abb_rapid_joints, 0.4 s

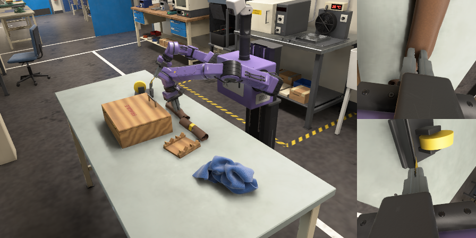R joints 140 91 66 132 -70 -113 8, 453 -389 1001, 56 -24 -79, 73 -31 61, 1. L joints 120 3 61 69 -9 -103 -3, 500 -22 924, -20 -1 -98, -98 -3 20, 9. Torso joints 624. Base. Camera 1118 1264 1644, -38 -79 -48, -88 47 -8
T_ROB_R: MoveAbsJ [139.8,91.0,66.0,132.1,-69.7,-113.0,7.6], vmax, fine, tool0;
T_ROB_R: g_MoveTo 1.5;
T_ROB_L: MoveAbsJ [120.4,2.9,60.8,68.9,-9.5,-103.3,-3.1], vmax, fine, tool0;
T_ROB_L: g_MoveTo 8.8;
Set_torso [623.7];
Set_base [0.0,0.0,0.0];

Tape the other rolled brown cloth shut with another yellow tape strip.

T_ROB_R: MoveAbsJ [139.8,90.8,66.1,132.0,-69.4,-113.3,7.8], vmax, fine, tool0;
T_ROB_R: g_MoveTo 0.0;
T_ROB_L: MoveAbsJ [117.6,1.2,60.3,63.4,-6.5,-107.1,-4.1], vmax, fine, tool0;
T_ROB_L: g_MoveTo 9.4;
Set_base [0.1,0.0,0.0];
